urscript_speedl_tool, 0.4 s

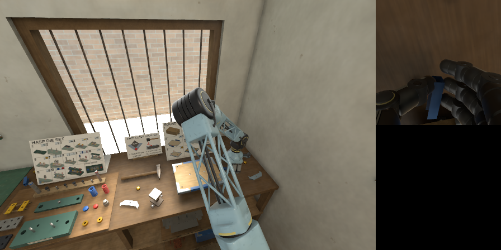R 297 800 661, 0 100 0, -6 0 -100, 8, tips 0 -15 175, 30 10 176, 0 16 178, -30 13 177. Base. Head -12 33. Camera 870, 0 55 83, 100 0 0

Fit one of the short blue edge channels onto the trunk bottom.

speedl(in_tool([0.015, -0.034, -0.048, -0.01, 0.00, -1.27]), a=5)
rq_move(255)
set_thumb([0.000, 0.000, 0.000])
set_index([0.000, 0.000, 0.000])
set_middle([0.000, 0.000, 0.000])
set_ring([0.000, 0.000, 0.000])
set_base([0.000, 0.000, 0.000])
set_head([0.00, 0.00])
